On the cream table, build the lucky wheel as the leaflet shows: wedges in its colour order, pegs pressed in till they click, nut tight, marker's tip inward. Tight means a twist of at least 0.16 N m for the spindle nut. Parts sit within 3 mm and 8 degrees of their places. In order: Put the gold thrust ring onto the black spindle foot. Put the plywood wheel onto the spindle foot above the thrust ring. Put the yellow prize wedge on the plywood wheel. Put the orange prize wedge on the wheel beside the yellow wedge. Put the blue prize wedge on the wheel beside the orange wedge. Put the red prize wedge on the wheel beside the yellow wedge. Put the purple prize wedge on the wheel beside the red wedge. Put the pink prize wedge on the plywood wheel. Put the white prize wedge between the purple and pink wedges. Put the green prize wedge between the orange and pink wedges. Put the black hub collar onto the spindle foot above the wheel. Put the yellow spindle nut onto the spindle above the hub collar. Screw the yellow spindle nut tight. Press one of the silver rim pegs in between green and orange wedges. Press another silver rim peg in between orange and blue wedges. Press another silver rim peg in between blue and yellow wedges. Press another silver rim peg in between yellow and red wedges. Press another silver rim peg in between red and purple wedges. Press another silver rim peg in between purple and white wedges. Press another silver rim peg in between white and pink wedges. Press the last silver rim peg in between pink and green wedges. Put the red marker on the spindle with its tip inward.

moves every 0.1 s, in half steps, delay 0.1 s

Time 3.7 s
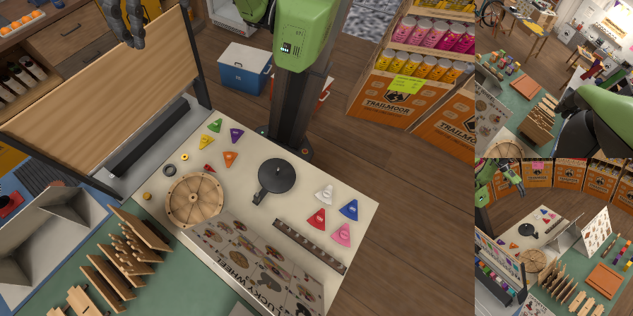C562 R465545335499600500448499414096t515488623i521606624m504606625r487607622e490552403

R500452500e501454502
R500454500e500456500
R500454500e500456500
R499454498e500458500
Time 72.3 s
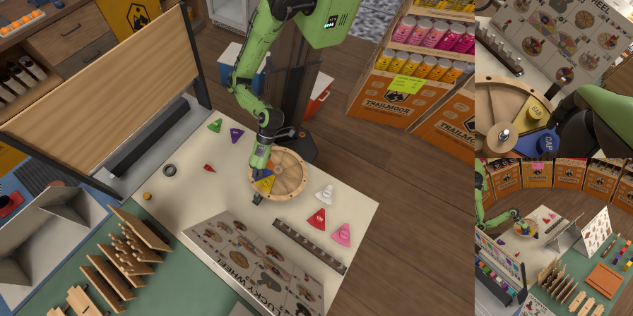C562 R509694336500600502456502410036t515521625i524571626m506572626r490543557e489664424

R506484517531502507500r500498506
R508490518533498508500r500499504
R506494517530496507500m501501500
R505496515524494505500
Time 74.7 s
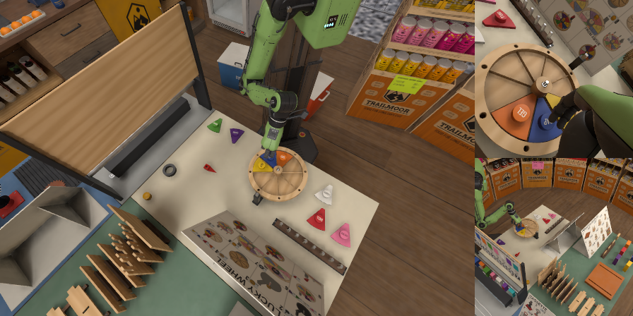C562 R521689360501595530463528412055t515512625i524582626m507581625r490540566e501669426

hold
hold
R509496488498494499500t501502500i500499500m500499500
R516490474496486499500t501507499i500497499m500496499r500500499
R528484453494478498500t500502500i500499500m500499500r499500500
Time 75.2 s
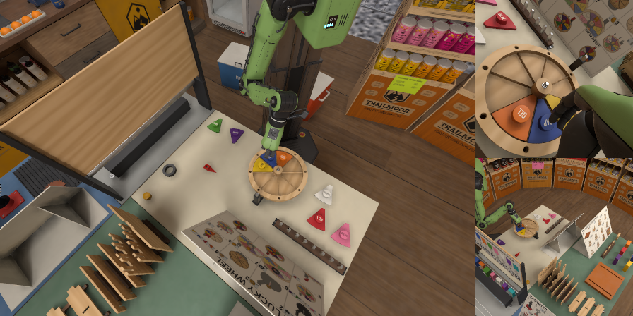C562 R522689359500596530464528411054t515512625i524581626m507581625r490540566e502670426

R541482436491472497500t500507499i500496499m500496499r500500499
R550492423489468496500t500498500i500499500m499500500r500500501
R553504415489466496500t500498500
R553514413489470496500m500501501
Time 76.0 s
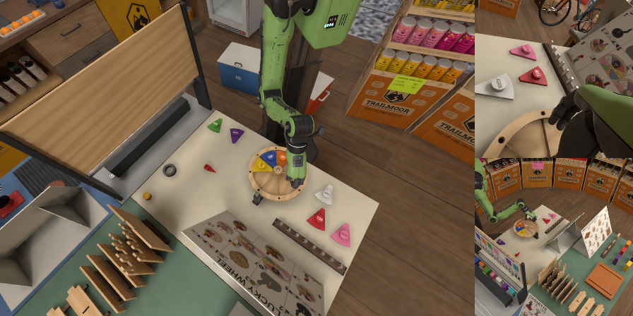C562 R541690326496599515505515401049t515515624i524579625m506579626r490540566e522669406

R554524411489486496500
R554524411489488496500
R553522413489490496500
R546520423489492496500
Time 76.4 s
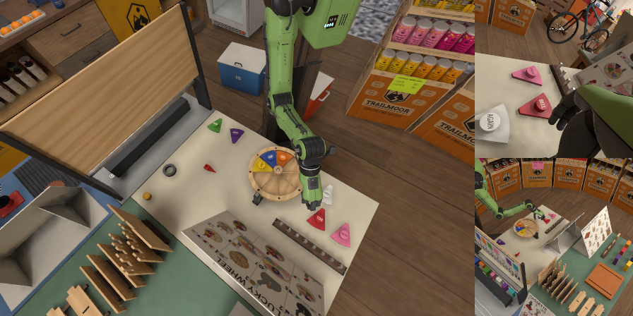C562 R552695306497600507517507402049t515515624i524579625m506579626r490540566e531665394

R538516437491494497500
R527512457
R517508472494498498500
R509504488496500499500
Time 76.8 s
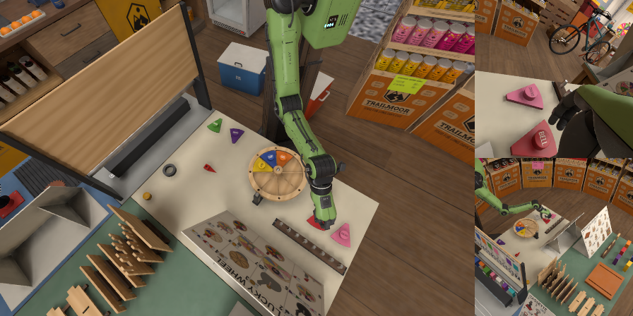C562 R560698292499600502522502402049t515515624i524579625m506579626r490540566e536659385

R503502497
hold
hold
R500510500t500505500i500496500m500495499
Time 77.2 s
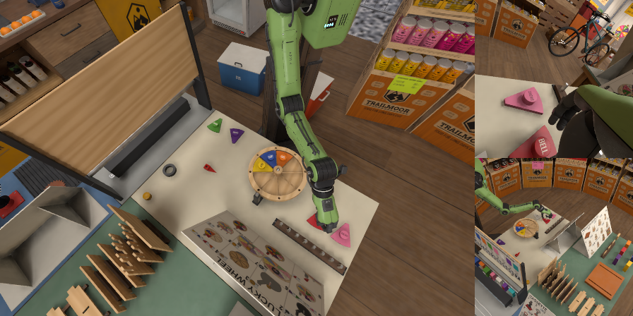C562 R561699290500600500522500402049t515515624i524579625m506579626r490540566e537658383

R500522500i500495500
R500530500t500505500m500495500
R500530500t500504500i500496500m500496500
R500524500t500503500i500496500m500496500
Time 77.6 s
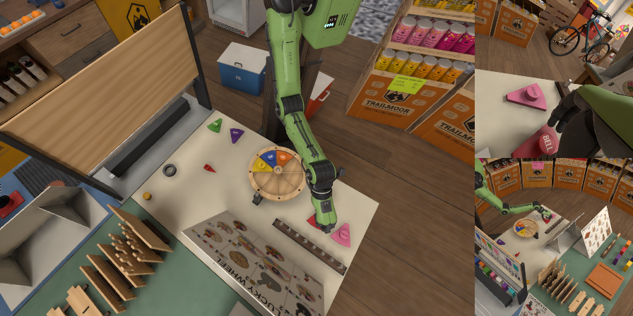C562 R561704290500600500522500402038t515520624i524574625m506573625r490540566e537658384

R499518502t500503500i500496500m500495500
R499510502t500504500i500496500m500495500
Rt500504500i500496500m500495500
Rt500504500i500496500m500495500
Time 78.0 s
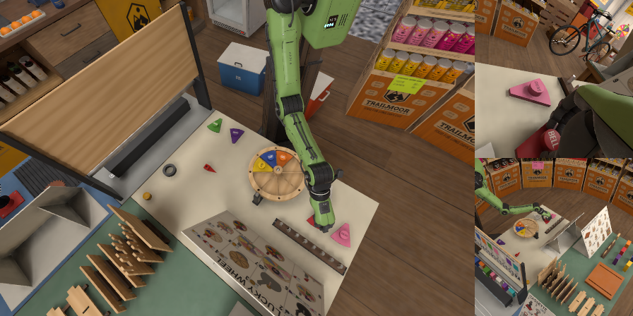C562 R561707290500600500522500402028t515524624i524568625m506567625r490540566e536659384

Rt500498500i500496500m500501500
Ri500496500
Rt500498500i500495500
Ri500495500
R502498501t500502500i499500500
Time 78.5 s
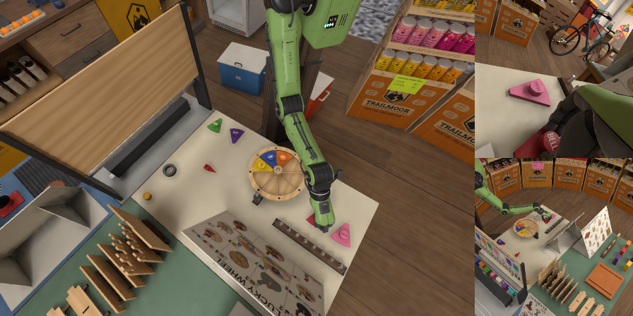C562 R561707290500600500522500402028t515522624i524563625m506568625r490540566e536659384

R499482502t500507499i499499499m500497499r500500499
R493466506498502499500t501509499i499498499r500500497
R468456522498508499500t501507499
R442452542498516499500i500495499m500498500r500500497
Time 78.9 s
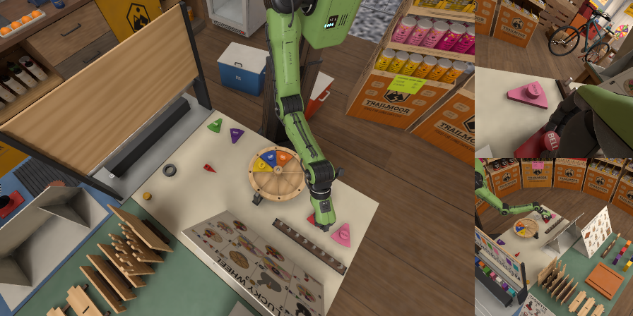C562 R561703290500600500521500402025t515525624i523564625m506566625r490540565e536659385

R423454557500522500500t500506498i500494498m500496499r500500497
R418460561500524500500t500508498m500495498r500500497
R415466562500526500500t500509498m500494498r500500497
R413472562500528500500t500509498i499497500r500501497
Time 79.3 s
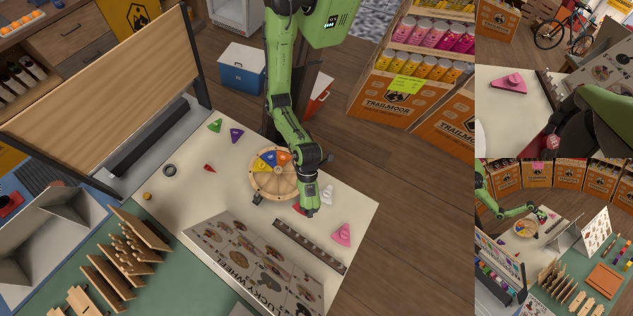C562 R546694301501600498507498400020t515527624i524559624m506566625r490540561e526665395

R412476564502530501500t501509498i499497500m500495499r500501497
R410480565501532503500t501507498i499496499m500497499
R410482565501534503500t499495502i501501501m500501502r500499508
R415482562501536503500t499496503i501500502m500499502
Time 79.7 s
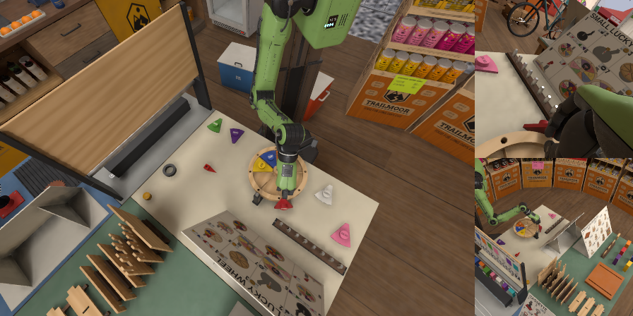C562 R525688317499600498482498402002t516539621i522554623m506559623r490541558e505668408

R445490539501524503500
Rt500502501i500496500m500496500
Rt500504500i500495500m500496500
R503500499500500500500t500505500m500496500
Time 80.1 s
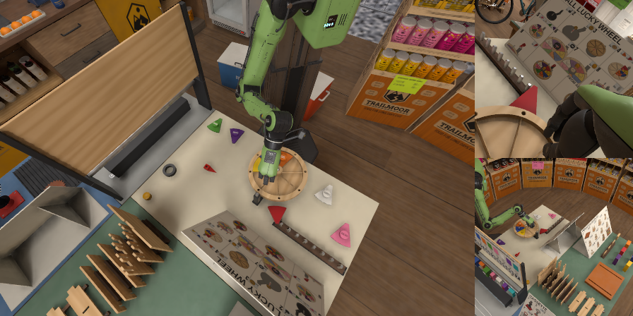C562 R516686324499600498468498405007t515534624i524555625m506558625r490540566e498666412

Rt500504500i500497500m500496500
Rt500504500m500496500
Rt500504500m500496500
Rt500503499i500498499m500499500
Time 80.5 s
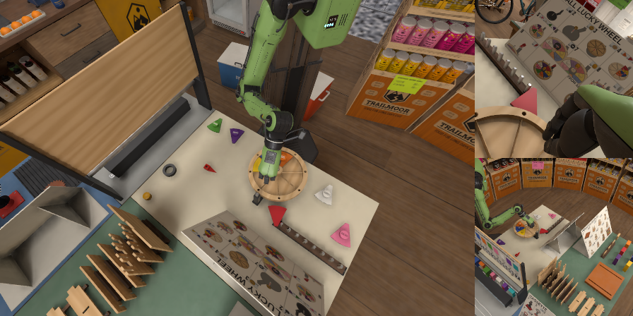C562 R516686324499600498468498405000t515539624i524551626m506553625r490540566e498666412

Rt501508497i499496498m499497498r500500498
R500502511504500501500t500503498i499500499m500501499
R502502529510500502500t500489501i501514502m500514501r500500499
R506506553518498504500t500474501i502525501m500521501r500500501
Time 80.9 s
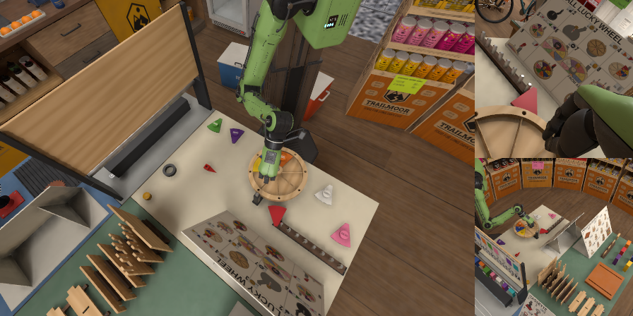C562 R516686325498600499469499405000t515542624i524551625m506551624r490540565e498666412

R508508576525494507500t500472501i501529500m500523501
R509510591531490509500i499518499m500518500
R510510595533486510500
R509510584529484509500
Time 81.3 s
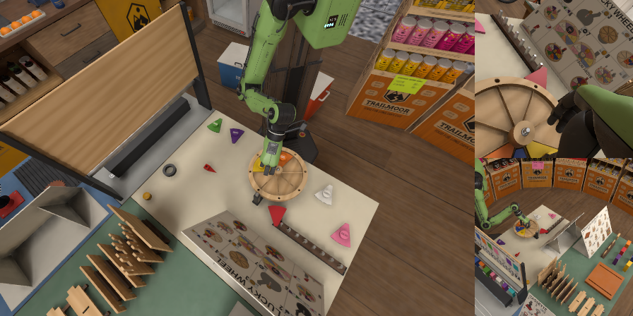C562 R518688341493599516472513405048t515515625i525580626m506577626r490540566e500668417

R507510569525484507500
R505508549519486505500
R505504534512490502500
R504506518508500501500
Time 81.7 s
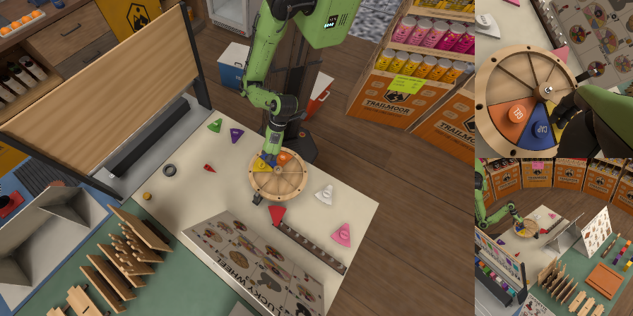C562 R519689357486594532482529406054t515512625i524581626m506581625r490540566e502669423

R502514505505510498500
R503516499505512498500
R503514499503510497500
R513508500501506496500
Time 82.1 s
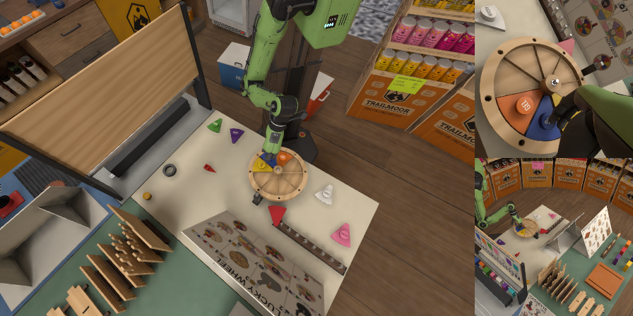C562 R519692359488592537479534408054t515512625i524581626m506582625r490540566e503670424

R523506506503502492500
R538506506502498488500i501503500
R553506500501498485500i501504500
R559506490504500484500i501505500
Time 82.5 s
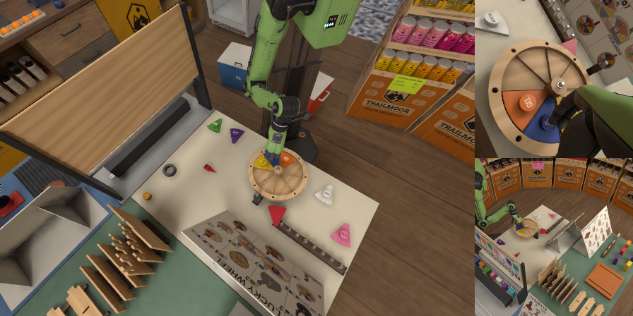C562 R524692359494593537479535409053t515512625i523578625m506582625r490540566e507671424

R557504478506500485500
R551504466505500487500i502506501
R545504455506500489500
R537504447i502506501
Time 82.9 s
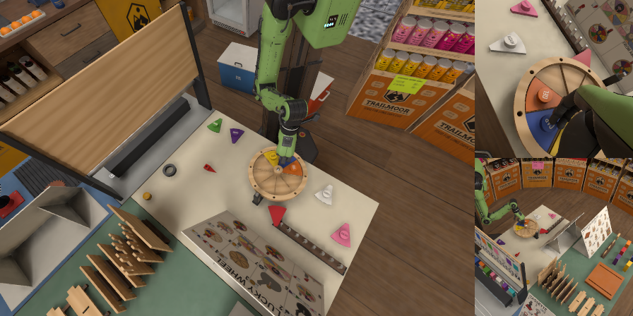C562 R536692355504592539482539410053t515512625i523579625m506581625r490540566e517672420

R525504443506502496500
R516504451i501507500
R507506464i501508500
R503500480498500499500i501508500
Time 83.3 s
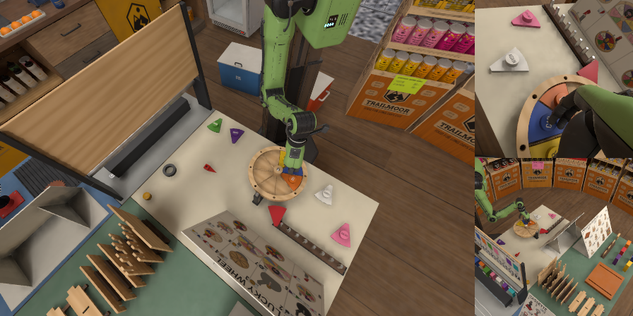C562 R542692344507591542483542411053t515512625i524579625m506581625r490540566e523670408

R500492494496500499500i501509500
R500486500494498500500i501508500
R499484502494498500500i500502500
R500488500i499496500
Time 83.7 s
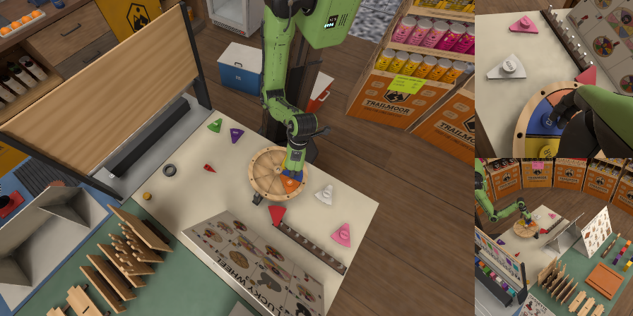C562 R542690341507592539483540410057t515512625i525587625m506581625r490540566e523670407

Ri499494500
hold
hold
R501500498m500499500
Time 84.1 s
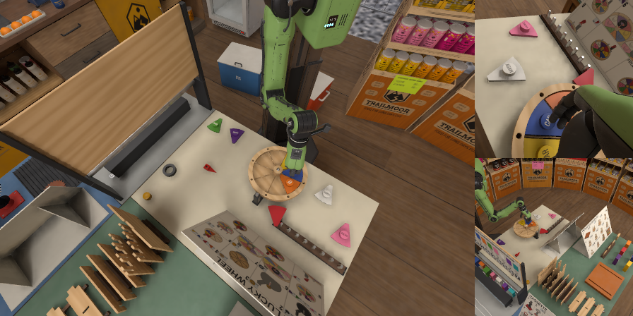C562 R542689341507592538484539409055t515512625i524582625m506581625r490540566e523670407

R494500487496502500500t500502500i500499500
R488502470491504501500t500507499i500496500m500496499r500500499
R478506445488506504500t500502500i500499500m500499500r500500501
R468508426483508505500t500507500i500496500m500496500r500500499
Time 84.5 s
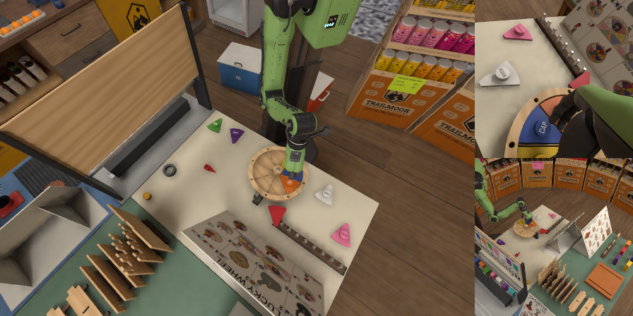C562 R540689337507594534481535408048t515516624i524580625m506579625r490540565e522669406

R464508414479506505500t500499500i500499500m500500501r500500501
R462510411479504505500t500498500
R463512410479504505500i500501500m500501500
R461512409477502504500
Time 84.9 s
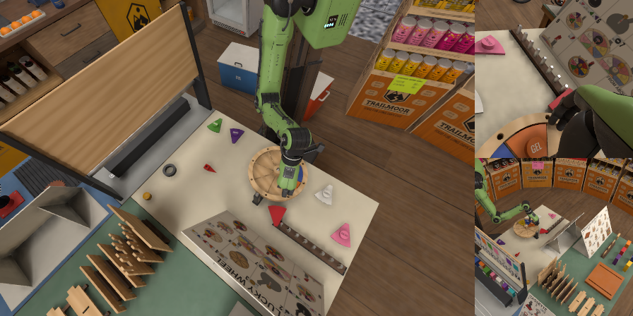C562 R532692318504598521476521405047t515516624i524578625m506578626r490540566e517666398

R461514411477500504500
R462516413479498505500
R466516424482498504500
R474516439484498503500
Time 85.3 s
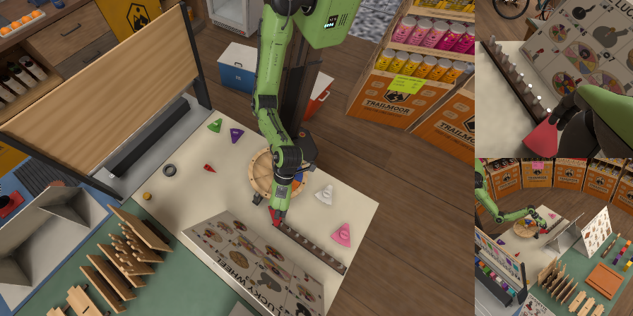C562 R524695298501600506476506403049t515515624i524579625m506578625r490540566e514662391

R482518463
R489518483494498500500
R495512496
hold
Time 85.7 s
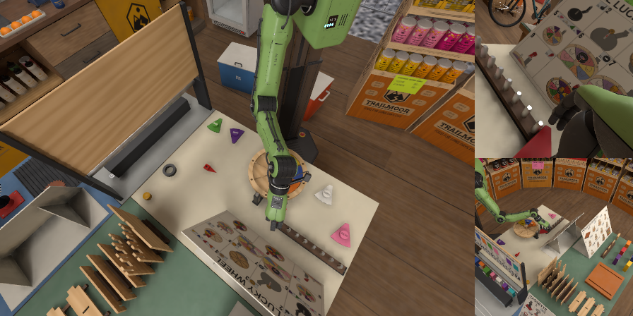C562 R521699291500600500477500403049t515515624i524579625m506578625r490540566e513660387

R500500500500500500500
R500500500
R502502501t500505500i500496500m500496500
R503510503500498500500i500495500m500495500
R507520505500496500500t500505500i500495500m500495500
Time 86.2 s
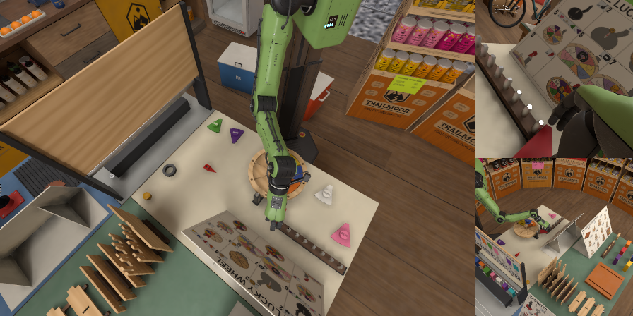C562 R521699291500600500477500403044t515517624i524577625m506576625r490540566e513660387

R508528503500496500500t500504500i500495500m500495500
R506530502t500504500i500495500m500495500
R502526501500498500500t500504500i500495500m500495500
R500534504i500495500m500495500
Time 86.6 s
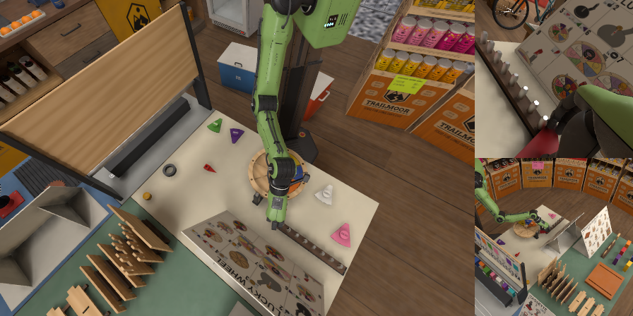C562 R522703291500600498480498402035t514520624i524571625m506570625r490540566e513661388

Rt501505500m500496500
Rt501506500i500495500m500496501
R498534506506500500500t501507500m500496501
Ri500495500m500496501
